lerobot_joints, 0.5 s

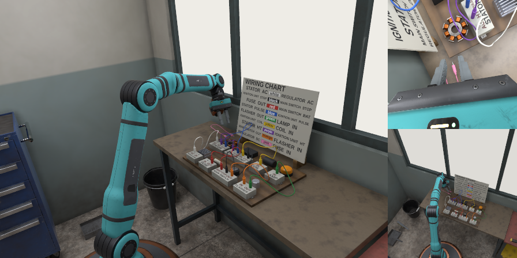R joints 12 20 83 -24 95 -52, 755 -245 101, -37 -33 -87, -67 75 0, 26. Base. Camera -547 -692 658, 83 40 -39, 40 -91 -10
{"j1.pos": 12.4, "j2.pos": 20.2, "j3.pos": 83.1, "j4.pos": -23.9, "j5.pos": 94.6, "j6.pos": -52.3, "grip.pos": 24, "forward.pos": 0.0, "left.pos": 0.0, "turn_left.pos": 0.0}

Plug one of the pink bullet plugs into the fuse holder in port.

{"j1.pos": 10.0, "j2.pos": 23.4, "j3.pos": 83.5, "j4.pos": -28.2, "j5.pos": 93.9, "j6.pos": -52.5, "grip.pos": 24, "forward.pos": 0.0, "left.pos": 0.0, "turn_left.pos": 0.0}
